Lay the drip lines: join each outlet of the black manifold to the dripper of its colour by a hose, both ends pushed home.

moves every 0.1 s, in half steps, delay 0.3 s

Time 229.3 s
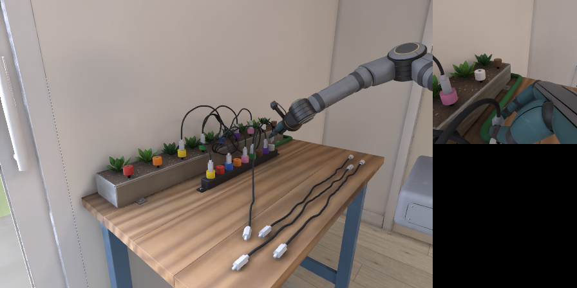C517 R554566488445571544562500578003t513529604i513552605m506538553e635501442

R500500500496500499500
R499502497494500498500e504506501
R499502497492500497500
R499504497492500497500
hold
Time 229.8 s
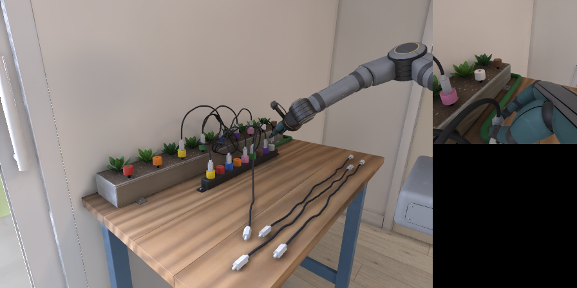C517 R554566488445571544562500578003t513529604i513552605m506538553e635500442

R498500499
hold
hold
hold
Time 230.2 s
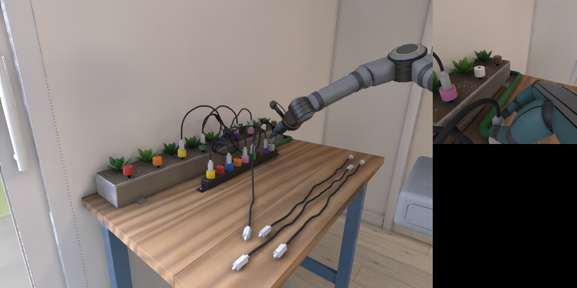C517 R553567487446573541562502578003t513529604i513552605m506538553e635501442

R500502500
R500504500
R500506500
R499506502
R499508502
R500508500
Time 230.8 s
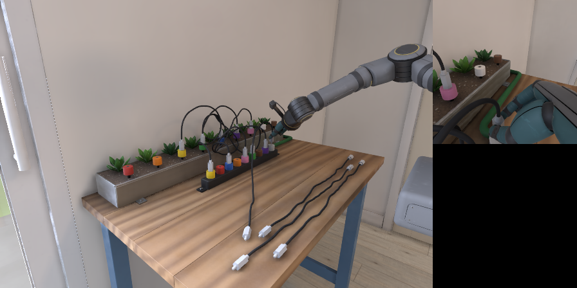C517 R553567487446574541562502578003t513529604i513552605m506538553e635501442

R500508500
R500508500
hold
Rt501512496i502489497
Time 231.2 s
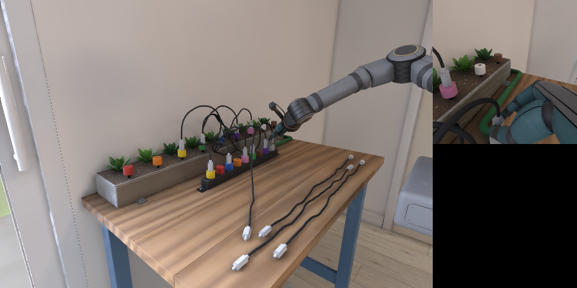C517 R553568487446574541562502578003t514529604i513552605m506538553e634502442

Rt500515495i502487496
Rt500517493i502485494
Rt501519493i503482493
Rt501521491i503480491
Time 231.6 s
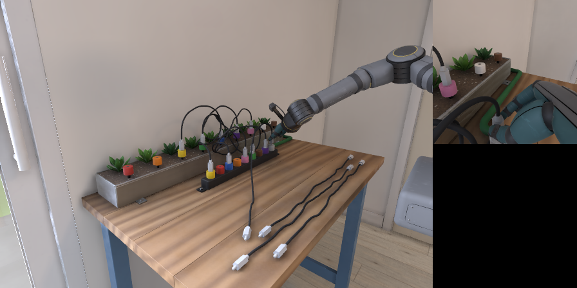C517 R553569487446573541562502578003t514529604i514552605m506538553e634502442

Rt501523490i504478490
R500502500
Rt504522490i495479490
Rt509522490
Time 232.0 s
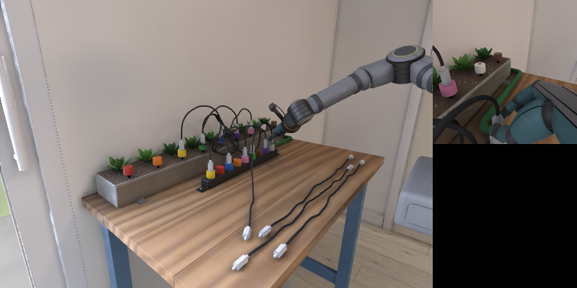C517 R553569487446573541562502578001t514530604i521550605m506538553e634502442

hold
Rt510523490i502479491
hold
hold
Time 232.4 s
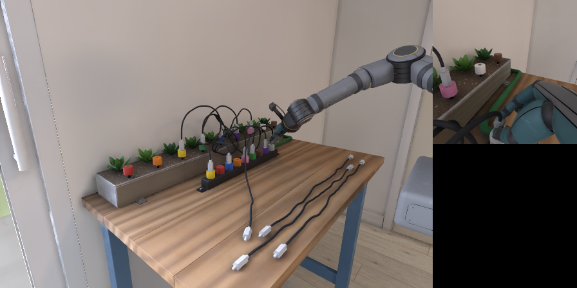C517 R553569487446573541562502578001t509530604i515550605m506538553e634502442

hold
R500494500
R500484500
R500482500
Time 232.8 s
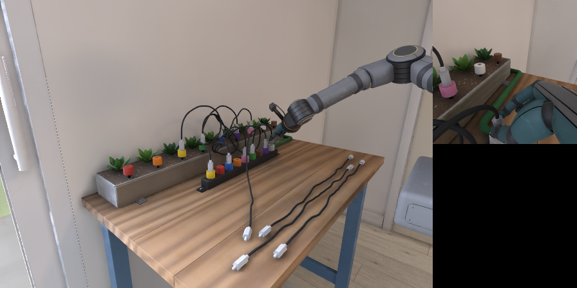C517 R553569487446573541562502578002t512530604i516551605m506538553e634502442

Rt506520491i501482492
Rt504513495i500488496
Rt502510496i500491497
Rt499510496i501492497
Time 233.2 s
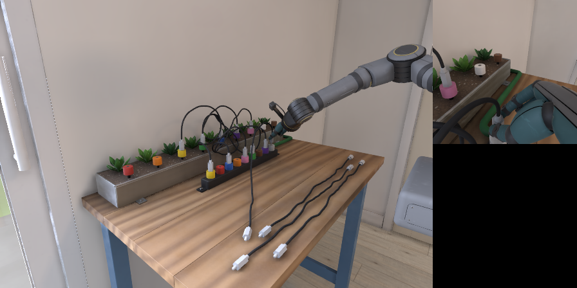C517 R553568487446574541562502578002t515530604i515551605m506538553e635501442

hold
Rt498510497i501491497
hold
hold
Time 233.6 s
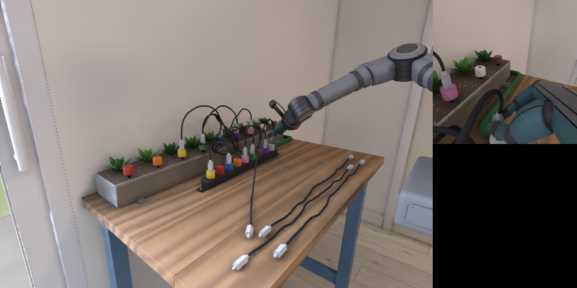C517 R553567487446574541562502578002t518531604i513552605m506538553e635501442

hold
hold
Rt498509497
hold
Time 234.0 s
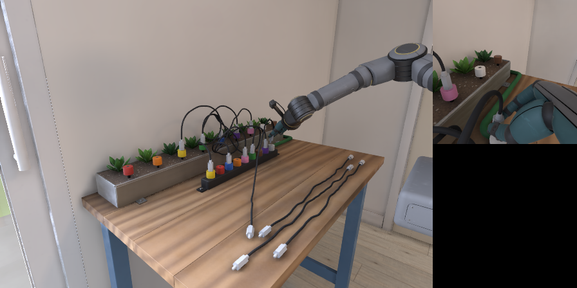C517 R553567487446574541562502578002t517531604i513552605m506538553e635501442

R500500500501500496500
R500500500501500490500
R497500501503500484500
R497500501505500480500
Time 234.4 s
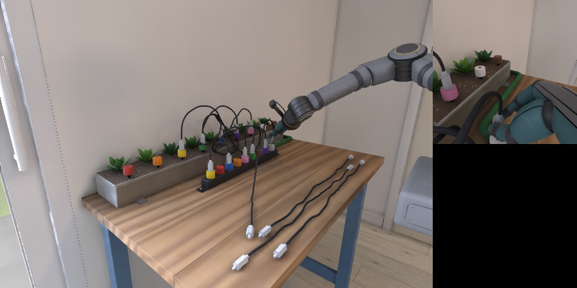C517 R553567487446574541562502578002t516531604i513552605m506538553e635501442

R498502499505500480500
R500502500505500485500
R500502500503500491500
hold
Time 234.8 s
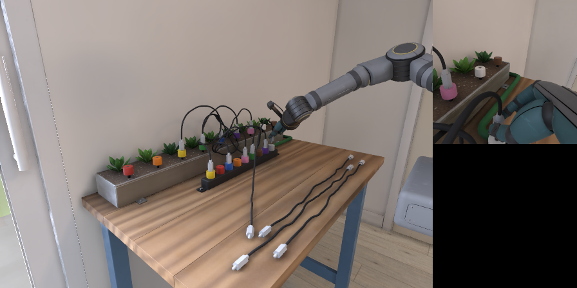C517 R553567487452577542562496578002t515531604i513552605m506538553e631500441

Rt499509497i502489497
hold
hold
hold
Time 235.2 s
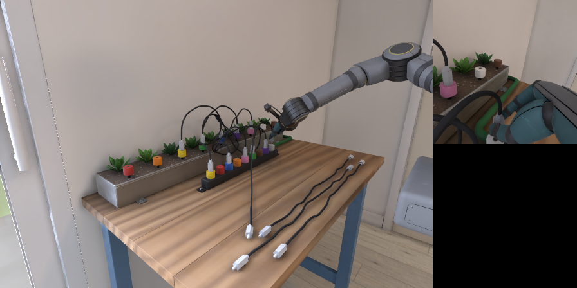C517 R553567487456578544562491578002t515531604i513552605m506538553e630501441

hold
R500498500
hold
hold
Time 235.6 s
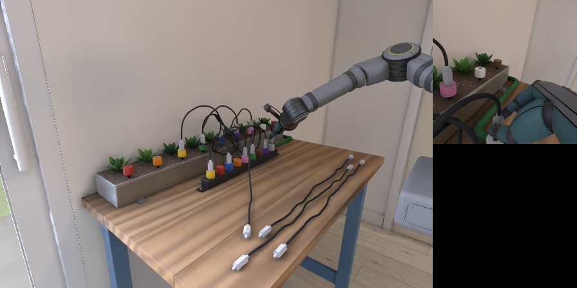C517 R553567487456579544562491578002t514530604i513552605m506538553e630501441

R500500500499500502500t499510497
R500502500497500508500
R500502500498500512500
R500502500497500514500
R501504503498500512500
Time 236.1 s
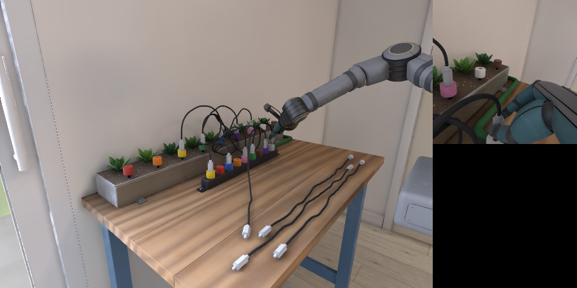C517 R553567487456578544562491578002t513530604i513552605m506538553e630501441

R499506502
R499506502
R500508500
R500508500t502511496i501490497
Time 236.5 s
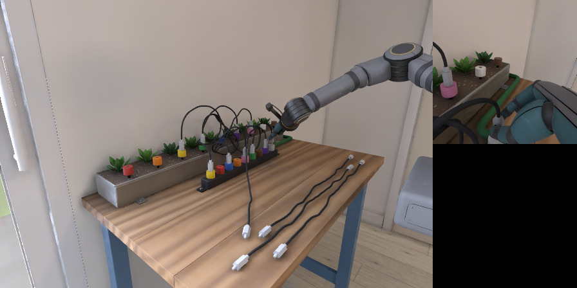C517 R553568487451576543562497578003t512530604i513552605m506538553e632501441

R500508500
R500508500t502512495i501489496
Rt501514494i502487495
Rt502516493i503484494
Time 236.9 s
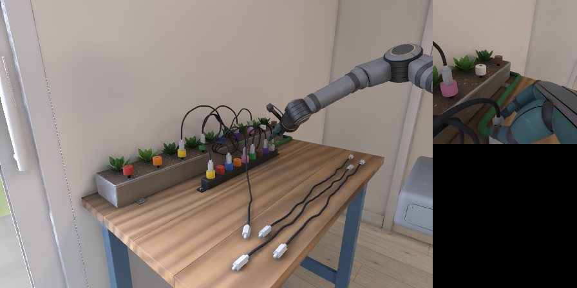C517 R553569487450575543562497578002t513530604i513552605m506538553e632501441

Rt502518492i503482493
Rt502520491i503480492
Rt502522490i503478490
hold
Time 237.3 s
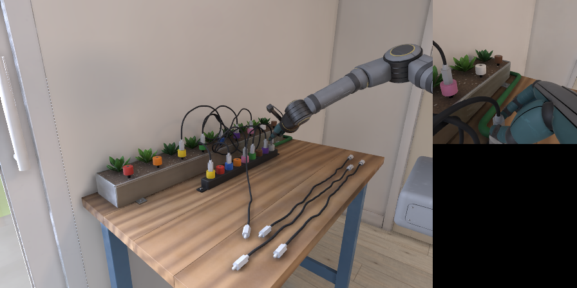C517 R553569487450575543562497578002t514530604i514551605m506538553e632502441

hold
hold
hold
R499500502
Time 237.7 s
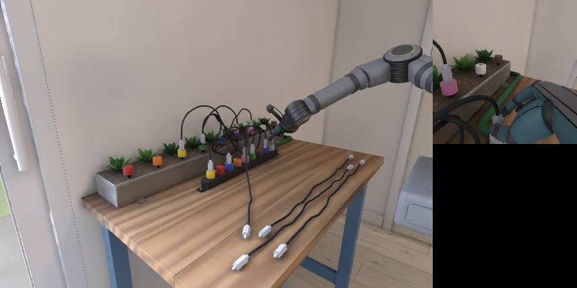C517 R553569487450575543562497578001t514531603i517551605m506538553e631502441

R497500501
R496500501
R496502499t503522490
R498504499t504519492i500481492
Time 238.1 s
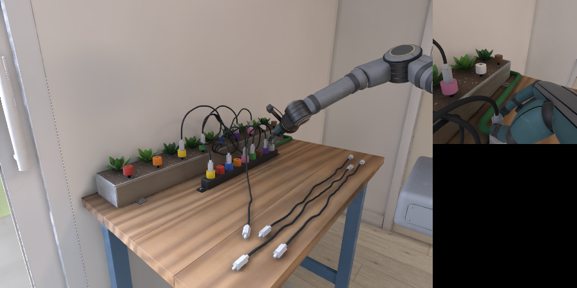C517 R553569487450575542562497578001t514531603i517551605m506538553e631502441

Rt504512496i498488496
Rt504509497i496490497
R501502503t504511497i495488496
Rt504514495i500486495
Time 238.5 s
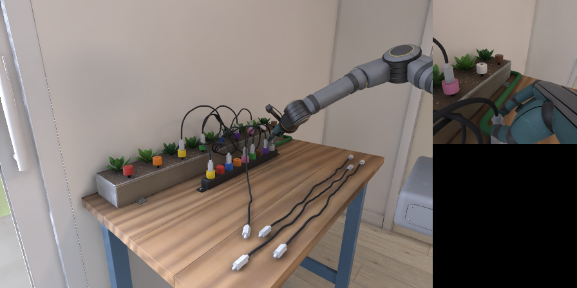C517 R552569487450576542562497578001t513531603i520551605m506538553e631502441

Rt503516494i502485495
Rt503519492i503483493
Rt503524489i504477490
R500506500t504531483i506470484
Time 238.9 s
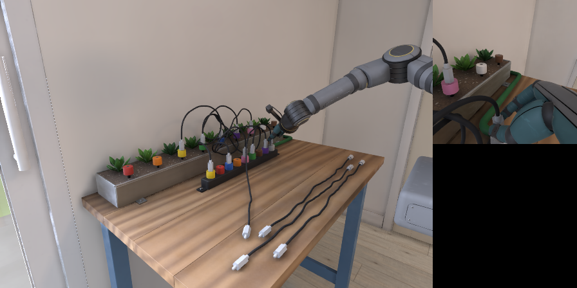C517 R552569487450575543562497578002t515530604i513551605m506538553e631502441

R500508500t504532481i506470483
R500512500t504532481i506469482e502512505
R498514499
R497516497t503531482i506468482
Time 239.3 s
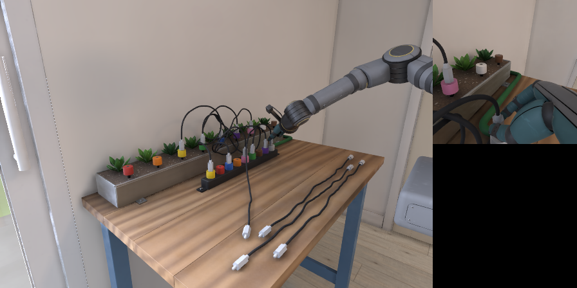C517 R552570487450575543562497578001t515531604i513551605m506538553e631502441

R495518496
R493518496
R493518496
R493518496
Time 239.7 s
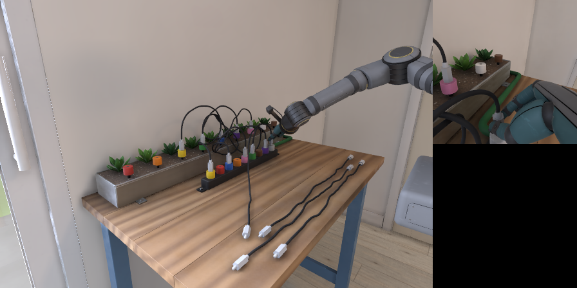C517 R553570487450575543563497578000t517532603i514552605m506538553e631503442

hold
Rt501530483i507467481
hold
hold
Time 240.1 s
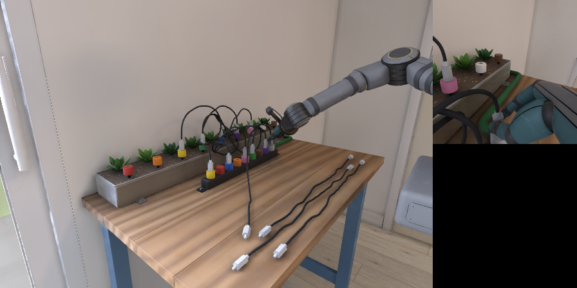C517 R552571487450575544563496578000t517533603i514552605m506538553e630504442

R499508496
R503502497t500523488i505474487
R505500498t500508497i502490497
Rt500499500i500501500
